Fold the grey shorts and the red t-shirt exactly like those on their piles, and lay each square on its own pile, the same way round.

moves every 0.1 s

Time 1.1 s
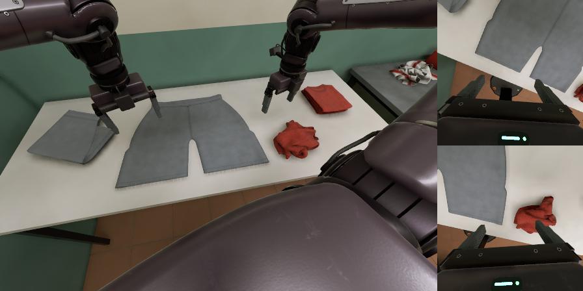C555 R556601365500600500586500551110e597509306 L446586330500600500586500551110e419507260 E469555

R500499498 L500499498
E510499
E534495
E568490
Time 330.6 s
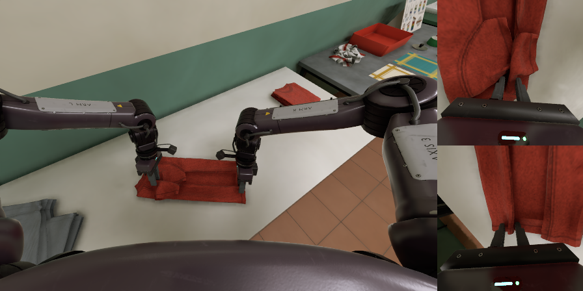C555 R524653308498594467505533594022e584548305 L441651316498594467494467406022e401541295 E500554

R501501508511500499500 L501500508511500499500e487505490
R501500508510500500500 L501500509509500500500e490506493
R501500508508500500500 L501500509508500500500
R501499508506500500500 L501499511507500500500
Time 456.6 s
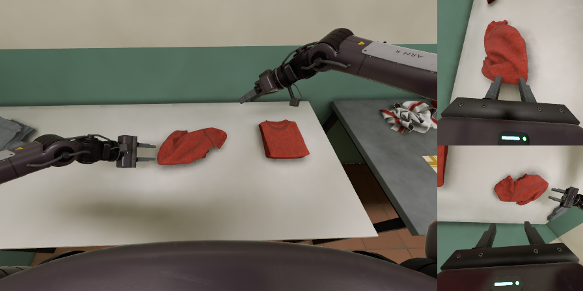C555 R527599373435574518435458437059e607533291 L438637340558571541499550414038e373549251 E500554

R492504501488514499500 L494489495499500501500
R492505501490515498500 L496490498498499502504
R492505501490515498500 L498490501497499503500
R492506501490515498497 L498491504496499504505
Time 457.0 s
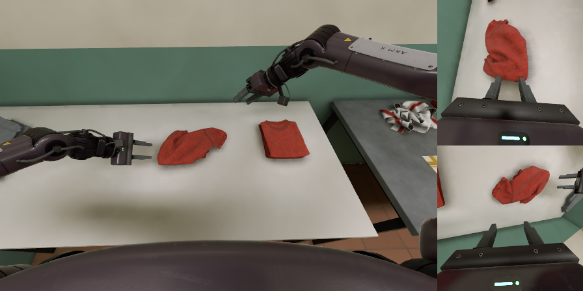C554 R524601374441579519422451461056e603533294 L436633340555574539498547412038e373549248 E500554

R491507501490515498500 L499491507496498504500
R491507501491515498500 L499491510496498505506
R491508501491516498500 L499491512496498505500
R490508501490516498500 L500490513496498505500
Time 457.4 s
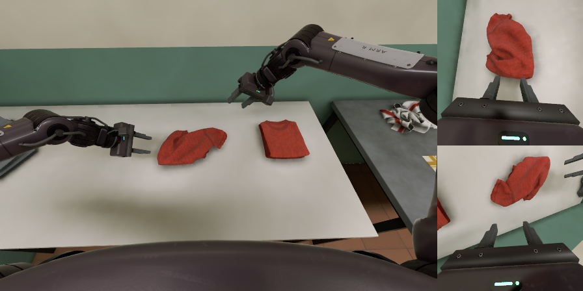C555 R520604375448583520415450484056e598535298 L435630344549579536498542409044e374547253 E500554

R490509501490515498500 L500491514495498505500
R490509501490515498496 L499491515495499504500
R491509501490515498500 L500492517496499504500
R491509501491515498495 L500492517496498505504
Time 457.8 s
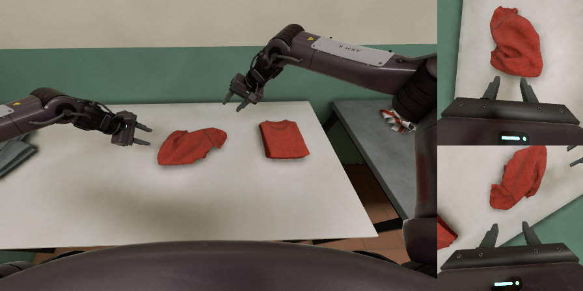C555 R514609376456588518413453516051e590536302 L435626352542585531498535406044e377545262 E500554

R491509501491516498500 L501493516496498505500
R491509501490516498500 L501493516496498505505
R491509500490515498500 L501494515496498505500
R491508500491515498500 L500496515496499505500
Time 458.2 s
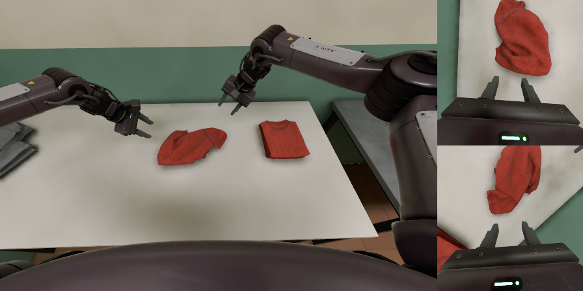C555 R510613377462592514419460543051e581538306 L434624360535590526498528404049e382542272 E500554

R492508500493516498500 L500497513496499504500e516491524
R492509500495516498500 L501498511496498504500
R492508500495515499500 L502498510497498504500
R492508500495516499500 L503499509497499504500
